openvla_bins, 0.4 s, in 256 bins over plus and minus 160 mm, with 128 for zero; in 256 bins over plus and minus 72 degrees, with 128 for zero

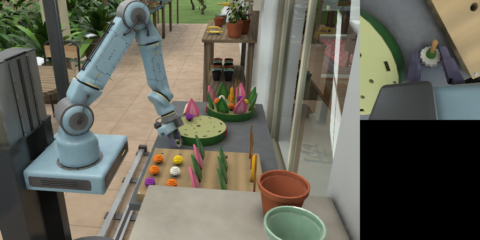R -3 85 1364, 38 92 12, -51 32 -80, 32. Base. Camera 629, -1 -92 -40

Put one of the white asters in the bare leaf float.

126 127 130 133 118 146 99 128 128 128
